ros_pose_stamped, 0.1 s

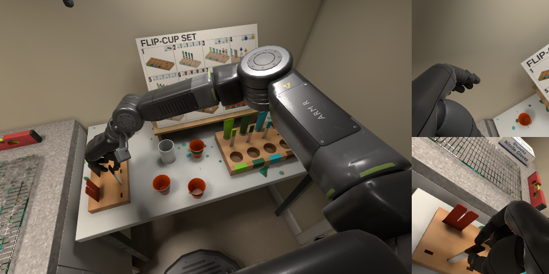R 428 164 123, 0 6 -100, 11 99 6, 5, tips 15 33 124, 16 61 125, 7 44 74, -10 40 66, -22 39 60. L 582 94 513, 0 0 -100, -100 0 0, 96, tips 15 12 123, 21 -106 124, 4 -106 125, -13 -107 122, -28 -104 102. Base. Head -17 50. Camera 71 -22 617, 61 -19 -77, -29 -96 0
right_pose: {position: {x: 0.4277, y: 0.1641, z: 0.1229}, orientation: {x: -0.053, y: -0.998, z: -0.031, w: 0.003}}
right_gripper: {position: 0.0046}
right_thumb: {thumb_x: 0.0152, thumb_y: 0.0329, thumb_z: 0.1242}
right_index: {index_x: 0.0156, index_y: 0.0614, index_z: 0.1249}
right_middle: {middle_x: 0.0066, middle_y: 0.0436, middle_z: 0.0745}
right_ring: {ring_x: -0.0101, ring_y: 0.0400, ring_z: 0.0660}
right_little: {little_x: -0.0215, little_y: 0.0388, little_z: 0.0600}
left_pose: {position: {x: 0.5824, y: 0.0936, z: 0.5129}, orientation: {x: 0.707, y: -0.707, z: 0.000, w: 0.001}}
left_gripper: {position: 0.0960}
left_thumb: {thumb_x: 0.0151, thumb_y: 0.0120, thumb_z: 0.1231}
left_index: {index_x: 0.0211, index_y: -0.1056, index_z: 0.1242}
left_middle: {middle_x: 0.0040, middle_y: -0.1062, middle_z: 0.1253}
left_ring: {ring_x: -0.0125, ring_y: -0.1069, ring_z: 0.1215}
left_little: {little_x: -0.0281, little_y: -0.1044, little_z: 0.1022}
base: {forward: 0.0000, left: 0.0000, turn_left: 0.000}
head: {pan: -0.298, tilt: 0.872}

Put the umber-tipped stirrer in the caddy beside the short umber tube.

right_pose: {position: {x: 0.4278, y: 0.1639, z: 0.1231}, orientation: {x: -0.053, y: -0.998, z: -0.031, w: 0.003}}
right_gripper: {position: 0.0000}
right_thumb: {thumb_x: 0.0152, thumb_y: 0.0368, thumb_z: 0.1242}
right_index: {index_x: 0.0157, index_y: 0.0585, index_z: 0.1249}
right_middle: {middle_x: 0.0066, middle_y: 0.0435, middle_z: 0.0745}
right_ring: {ring_x: -0.0102, ring_y: 0.0401, ring_z: 0.0661}
right_little: {little_x: -0.0212, little_y: 0.0387, little_z: 0.0599}
left_pose: {position: {x: 0.5823, y: 0.0935, z: 0.5129}, orientation: {x: 0.707, y: -0.707, z: -0.001, w: 0.000}}
head: {pan: -0.297, tilt: 0.870}
